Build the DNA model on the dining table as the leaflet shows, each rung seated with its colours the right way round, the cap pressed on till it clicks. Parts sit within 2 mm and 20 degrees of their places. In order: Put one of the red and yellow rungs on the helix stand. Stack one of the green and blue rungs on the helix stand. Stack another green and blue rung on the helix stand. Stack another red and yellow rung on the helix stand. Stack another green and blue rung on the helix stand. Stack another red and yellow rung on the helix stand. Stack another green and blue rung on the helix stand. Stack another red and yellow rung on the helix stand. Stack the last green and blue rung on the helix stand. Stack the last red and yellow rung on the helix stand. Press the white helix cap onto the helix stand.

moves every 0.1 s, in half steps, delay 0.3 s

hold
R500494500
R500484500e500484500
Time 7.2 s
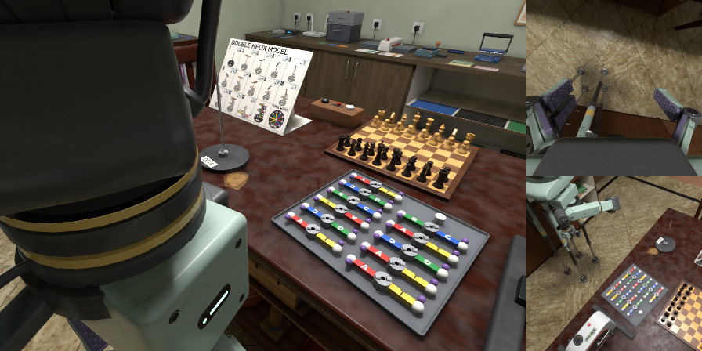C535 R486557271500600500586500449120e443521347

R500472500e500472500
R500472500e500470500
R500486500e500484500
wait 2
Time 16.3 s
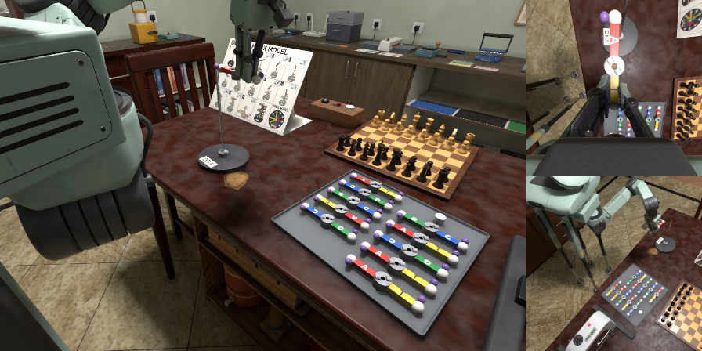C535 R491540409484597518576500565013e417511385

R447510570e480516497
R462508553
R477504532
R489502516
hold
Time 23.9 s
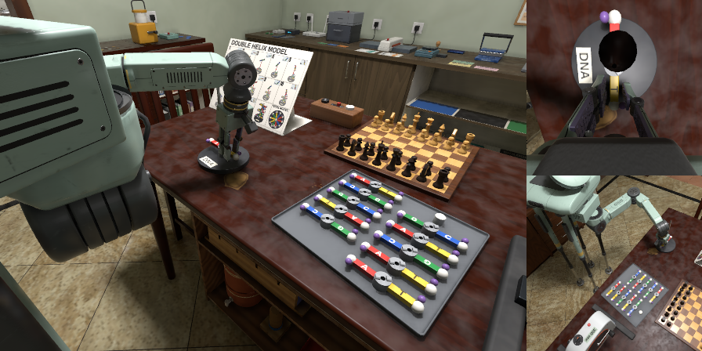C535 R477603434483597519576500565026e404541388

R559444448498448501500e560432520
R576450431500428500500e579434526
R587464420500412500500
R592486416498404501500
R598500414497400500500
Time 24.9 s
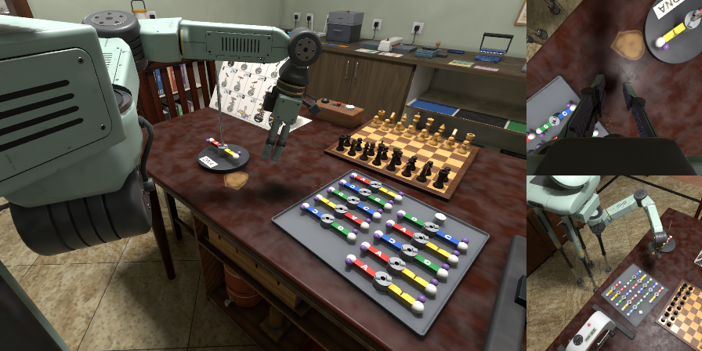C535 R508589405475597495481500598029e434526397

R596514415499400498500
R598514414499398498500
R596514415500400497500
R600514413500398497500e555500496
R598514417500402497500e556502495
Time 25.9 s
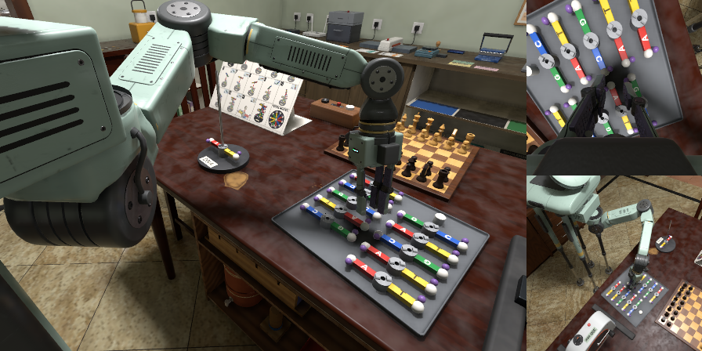C535 R558596361508597478407499462029e467522397

hold
hold
hold
R500514500499502498500
R500528500
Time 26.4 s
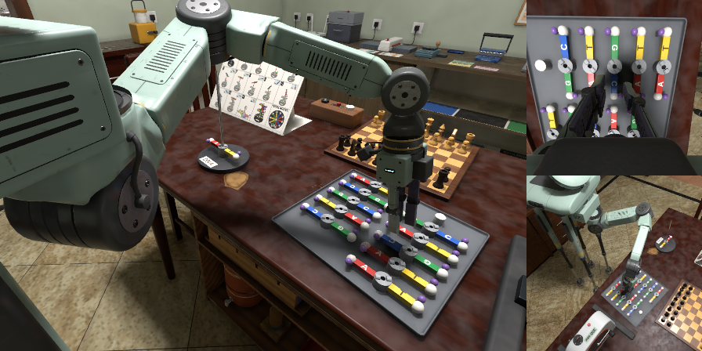C535 R567597353516597482425500434029e474520395

R500542500497500500500
R500548500
R498546501
R500534500
R500520500
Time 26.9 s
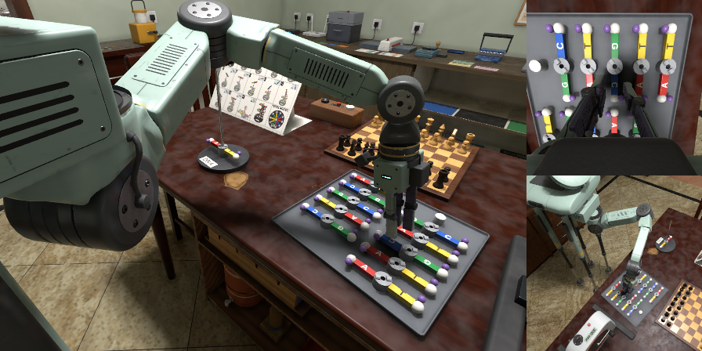C535 R567602353516597481424500435029e475522395

R500510500
hold
hold
R500498500500500500471
hold
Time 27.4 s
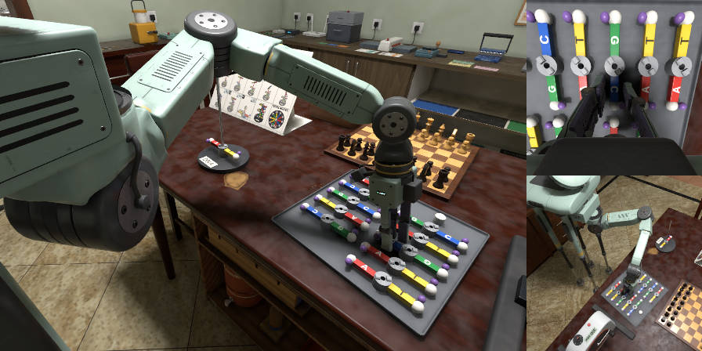C535 R567610353516597481424500435029e476526396

hold
hold
hold
hold
hold
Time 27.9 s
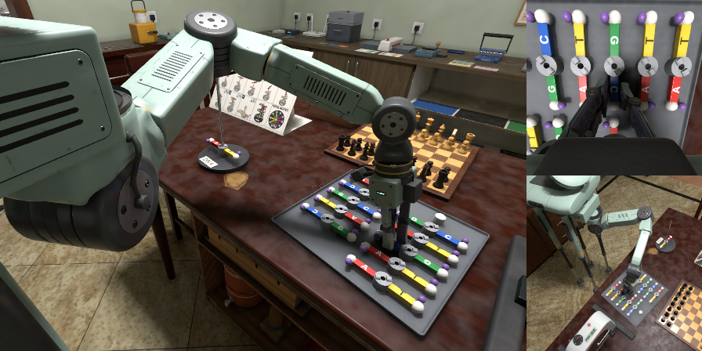C535 R567609353516597481424500435015e476526396

hold
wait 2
R500494500
R498484501
R495468504
R490454510500498500500
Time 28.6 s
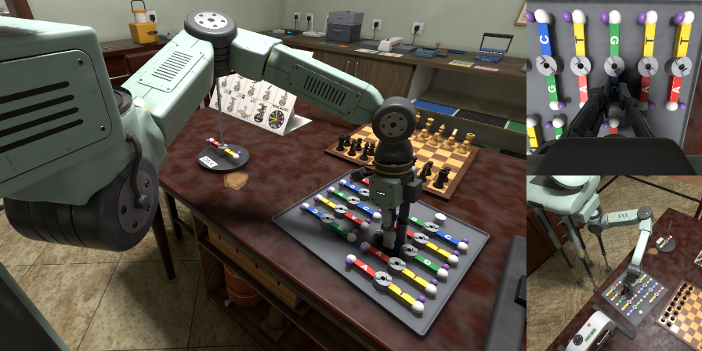C535 R567609353516597481424500435013e476526396

R472442523500494500500
R454436539500490500500
R435434556500486500500e407470502
R422436566498484501500e395494506
R414434575498482501500e382508506
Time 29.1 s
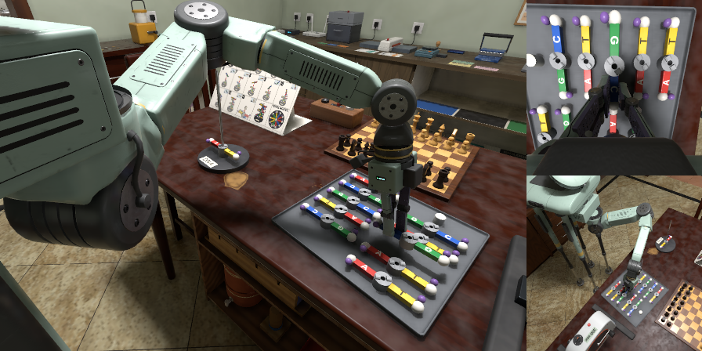C535 R565601355517597481426500433013e471521396

R412436576498482501500e386502495
R412436576501482502500e394488482
R410436577501482502500
R411436574500480503500
R412436576498480501500e413496470
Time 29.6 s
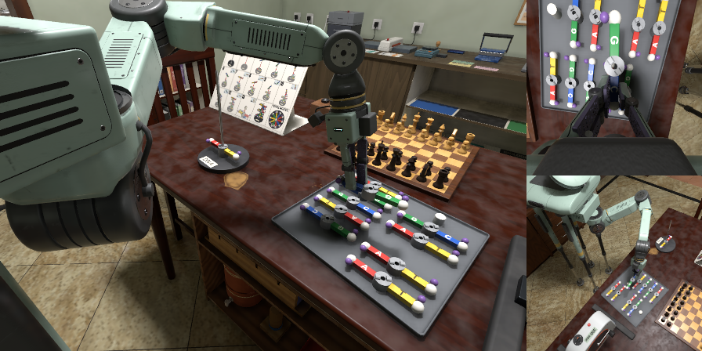C535 R545583372520597483436500423013e444518396

R414436575498482501500e423522480
R412436576498482501500e432522479
R414438575500482503500e442506473
R412436576501482502500
R412434579501482502500
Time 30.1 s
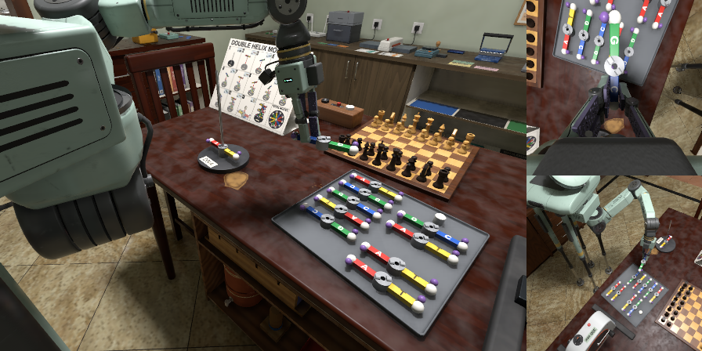C535 R522566391523597487450500413013e419517389

R412436579500480500500
R412436576498480501500
R410440577501482502500
R412450576501486502500
R414466575501488502500e487504492
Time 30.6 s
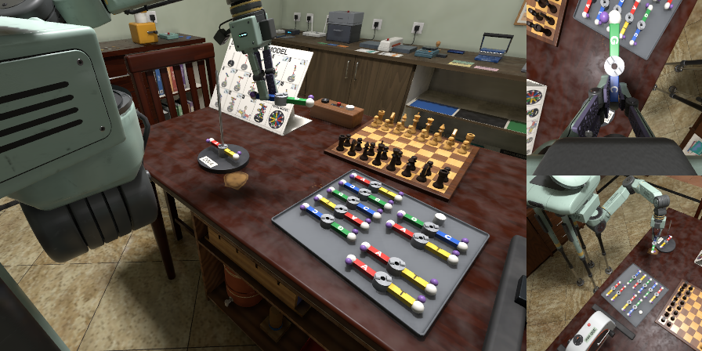C535 R500550411524597491465500406013e406516381

R414484575e489512498
R416498575500496500500
R425508566
R435510556e499498498
R451510542
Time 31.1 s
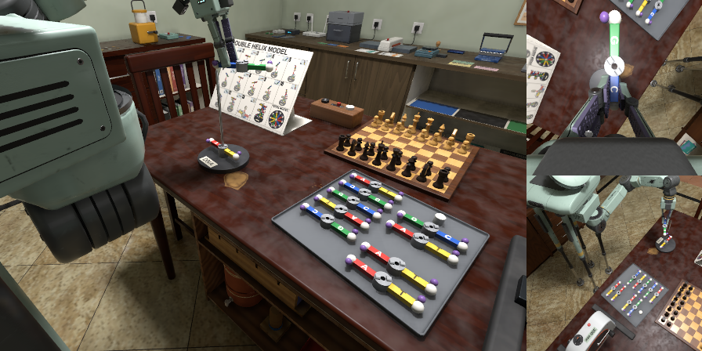C535 R477539430525597494476500403013e401515377

R470506527
R488504514501500502500
R496502505
hold
hold
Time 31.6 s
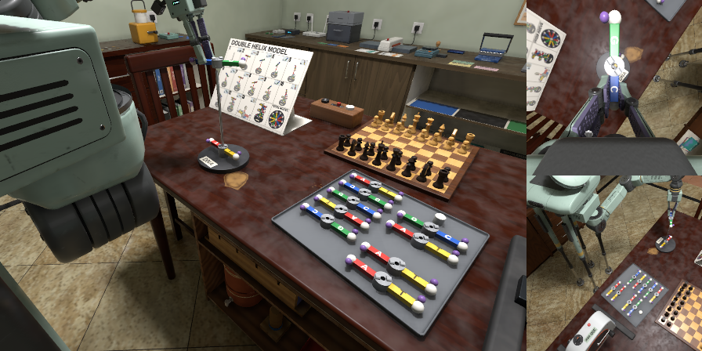C535 R462540443525597494477500403013e400516377

hold
R500504500
R498506501
R497510502
R498512501
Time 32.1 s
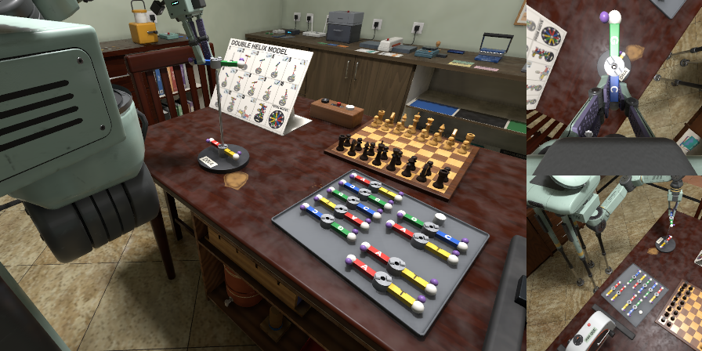C535 R462541443525597494477500403013e400516377

R498512501
R500512500
R500512500
R500512500
R500508500
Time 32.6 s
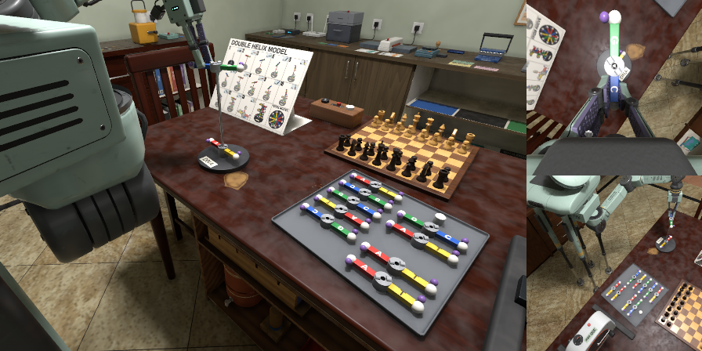C535 R461543444525597494477500403013e399517377

R500506500
hold
hold
hold
R500510500
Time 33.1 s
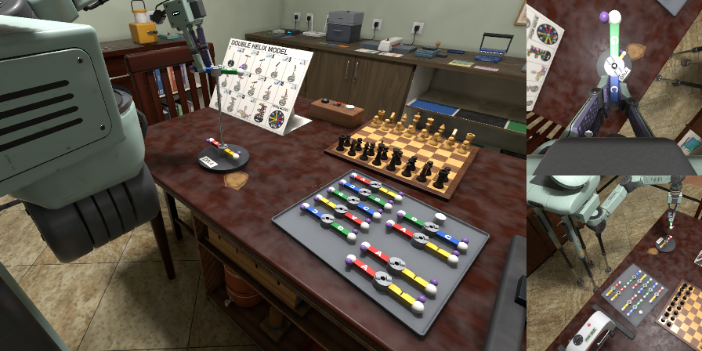C535 R461546444525597494477500403013e399518377

R500526500
R498548501
R498570501
R498590501
R500600500
R500606500
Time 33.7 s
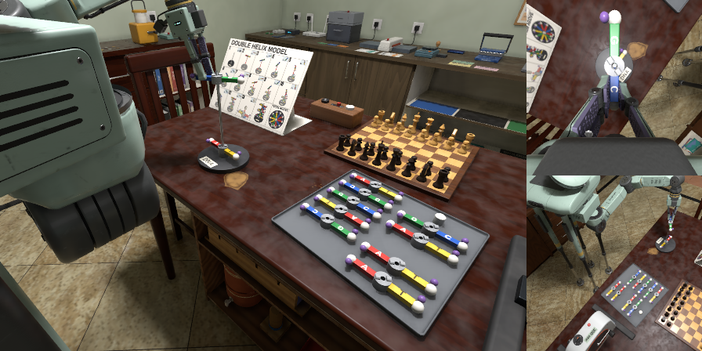C535 R461553444525597494477500403013e397521377

R500604500
R498602501
R498602501e487554500
R500588500e490550500
R500572500
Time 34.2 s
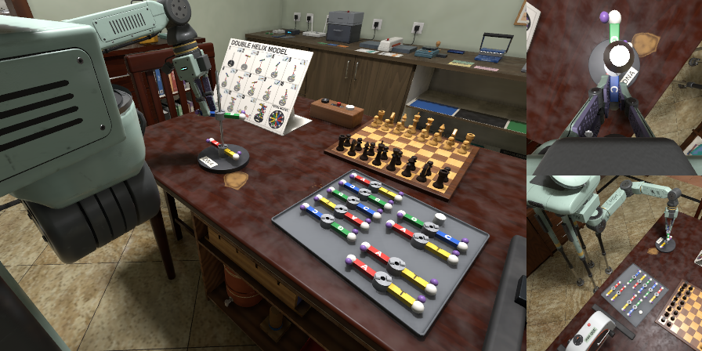C535 R461578444525597494477500403013e392532377

R500546500
R497528500
R498512501
R500506500
hold
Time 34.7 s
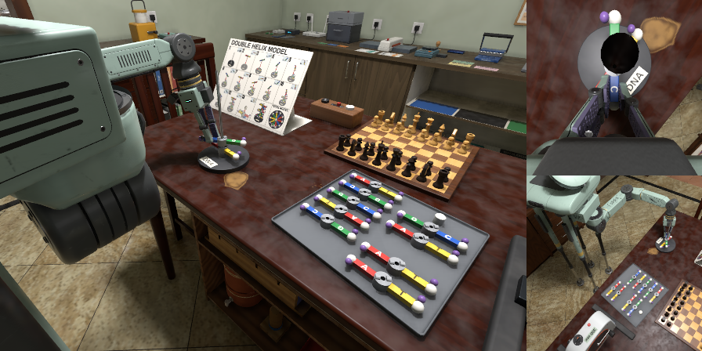C535 R461597444525597494477500403013e390543377

hold
R500502500500500500513
hold
hold
hold
R500498500
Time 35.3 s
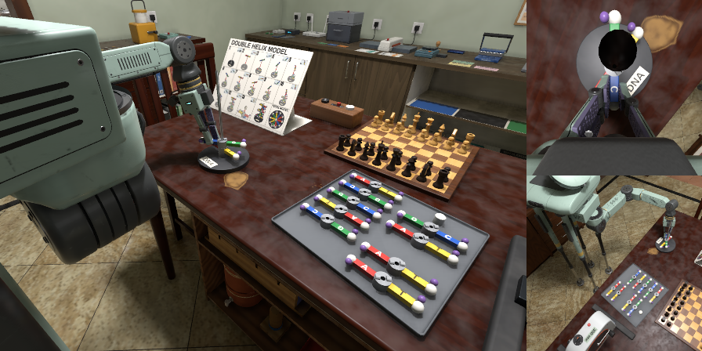C535 R461598444525597494477500403014e390544377

R498494501
R497486500
R494474492
R491466482
R490466457
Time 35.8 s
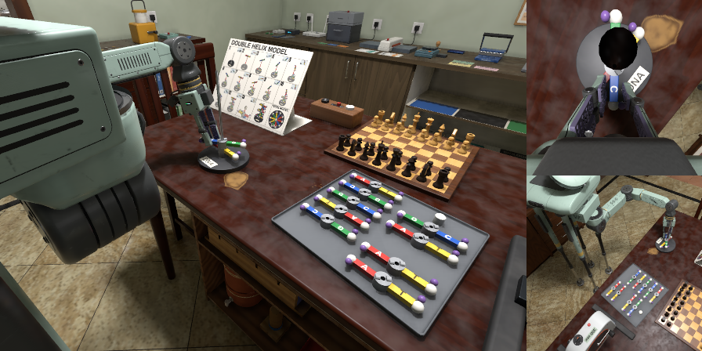C535 R461598444525597494477500403026e389544377

R493472430500500500503
R494478402
R498484384
R504490379498502501500e455500436
R515492386497504500500e466502448
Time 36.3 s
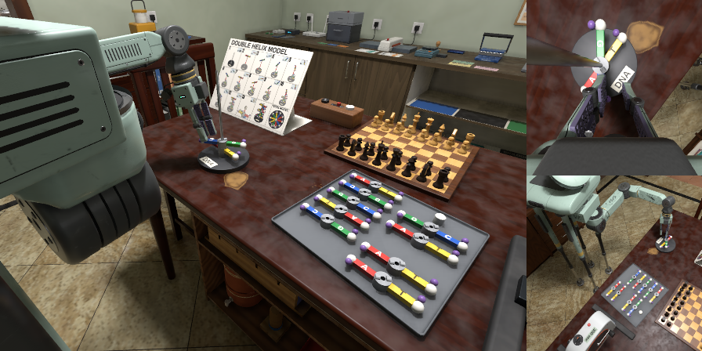C535 R459591435525597494477500403026e385540371

R538496411497508500500
R566502435497512500500
R595506464497518500500
R614510485499520498500
R626512495499522498500
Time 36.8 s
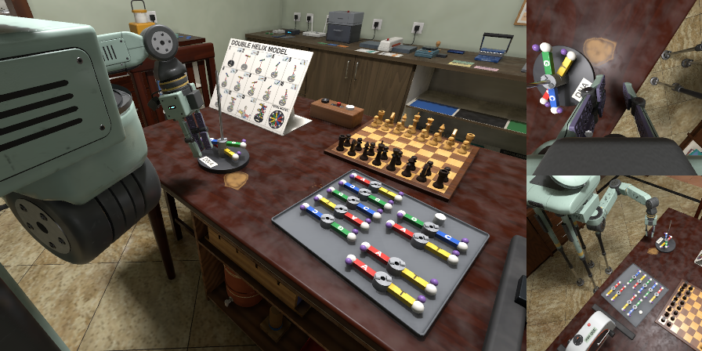C535 R462588408524597494475501403029e375538357

R628514497500522500500e594502599
R626512495500524500500
R628512497500522500500
R629512498500522497500
R629514498500522497500
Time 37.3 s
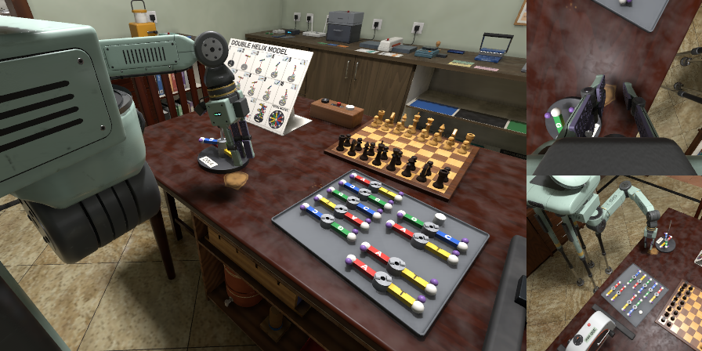C535 R491590402523597489458500409029e392536378

R628514497502522499500
R628512497502522499500
R629512498502524499500e628516537
R624512499502522499500
R613512498502520499500
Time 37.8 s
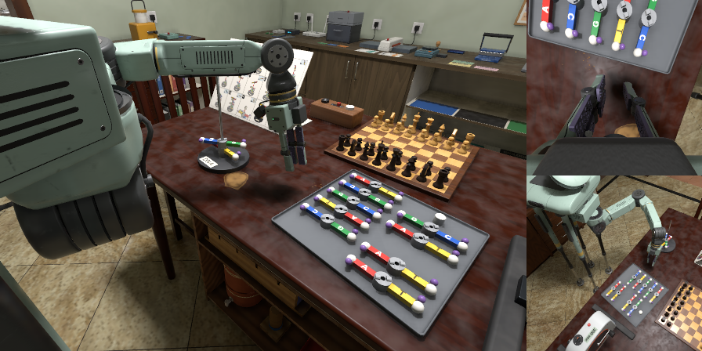C535 R523594401520597484441499419029e422536396

R600510497500518497500
R570508500500512497500
R544506502502506499500
R520502503
hold
